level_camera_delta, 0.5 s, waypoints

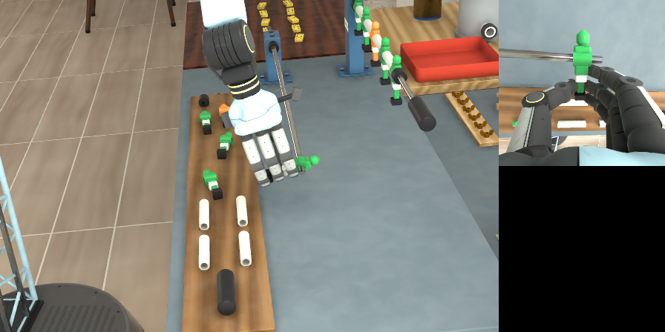R -6 763 1387, 26 96 -6, 7 -8 -99, 7, tips 0 -19 175, 30 16 178, 0 12 178, -30 15 178. Camera 873, -4 48 88, 100 8 0

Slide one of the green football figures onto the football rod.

R475480510500499500503t500498499i500502500m500502500r500501500
